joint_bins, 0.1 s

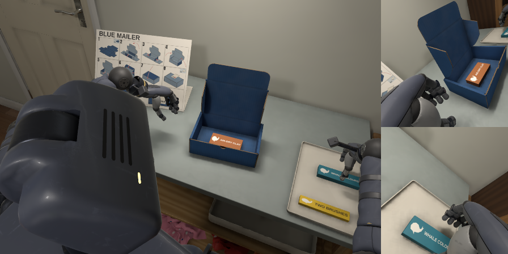R joints 50 43 -28 67 48 -67 4, 679 -432 864, 0 0 -100, 100 -2 0, 66, tips 15 6 125, 21 87 126, 4 86 126, -12 87 122, -28 89 109. L joints 57 48 -50 94 77 -59 11, 611 180 938, 0 -29 -96, -87 47 -14, 33, tips 15 -23 125, 20 -71 126, 4 -71 125, -13 -71 121, -28 -74 110. Torso joints 644. Base. Camera -59 -184 1601, 67 28 -69, 40 -92 1

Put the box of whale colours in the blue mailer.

124 127 128 126 127 133 127 160 128 129 128 128 126 128 128 125 128 128 125 128 128 127 128 128 128 128 128 128 128 128 88 128 128 128 128 128 128 128 128 128 128 128 128 128 128 128 128 128 128 128
